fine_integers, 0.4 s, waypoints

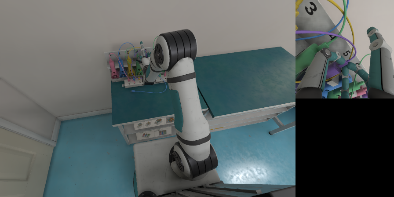R 775 52 194, 99 -11 -1, -11 -99 4, 10, tips 0 -12 131, 89 -29 145, 7 11 132, -7 12 132, -91 -30 144. Base. Head -10 56. Camera 13 175 756, 55 -10 -83, -17 -99 0
77509,5210,19438,21569,-666,21359,1011,0,-1212,13133,8924,-2865,14511,733,1138,13224,-653,1182,13205,-9123,-2968,14432,0,0,0,-1719,9731

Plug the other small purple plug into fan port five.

77465,5087,18574,21559,-684,21367,0,0,-12,12233,8975,-2903,14465,29,39,12323,-59,81,12305,-8919,-2932,14533,-2,-3,-3,-1724,9730
